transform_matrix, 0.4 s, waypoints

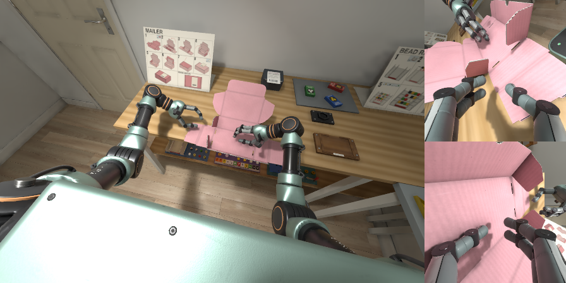R 537 -19 30, 8 77 -64, 18 62 77, 25, tips 0 -20 144, 12 22 147, -12 22 147. L 574 197 53, 4 -83 -56, -66 40 -64, 30, tips 0 25 146, 12 -23 147, -12 -23 147. Base. Head 13 57. Camera 117 17 619, 53 12 -84, 22 -97 0
right matrix: -0.980 0.185 0.080 0.537 0.179 0.617 0.766 -0.019 0.092 0.765 -0.637 0.030; gripper: 0.025; thumb: 0.000 -0.020 0.144; index: 0.012 0.022 0.147; middle: -0.012 0.022 0.147
left matrix: -0.753 -0.657 0.039 0.574 -0.391 0.399 -0.830 0.197 0.529 -0.640 -0.557 0.053; gripper: 0.030; thumb: 0.000 0.025 0.146; index: 0.012 -0.023 0.147; middle: -0.012 -0.023 0.147
base: 0.000 0.000 0.000
head: 0.226 1.000

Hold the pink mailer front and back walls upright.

right matrix: -0.978 0.198 0.068 0.534 0.179 0.622 0.762 -0.022 0.109 0.758 -0.644 0.013; gripper: 0.063; thumb: 0.000 -0.058 0.147
left matrix: -0.578 -0.816 -0.019 0.562 -0.341 0.263 -0.903 0.200 0.741 -0.515 -0.430 0.052; gripper: 0.109; thumb: 0.000 0.068 0.146; index: 0.012 -0.066 0.147; middle: -0.012 -0.064 0.147
